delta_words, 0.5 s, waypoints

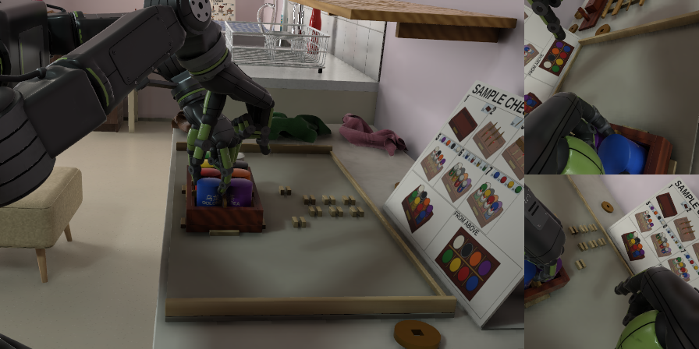R -25 244 810, 0 100 0, 80 1 60, 71, tips 16 -12 123, 15 104 124, 7 43 74, -10 40 66, -22 39 60. L -68 342 944, -1 100 0, -79 -1 61, 26, tips 14 -18 124, 15 -73 125, 7 -45 63, -10 -43 56, -22 -42 51. Base. Camera 1208, 2 32 95, 100 -6 0

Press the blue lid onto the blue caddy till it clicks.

R right 1t500500500i500501500m500500500r500500500l500500500 L right 1 up 2 away 1 tipaway 0 open 9t500507500i500492500m500500502r500500501l501500501 B500500500
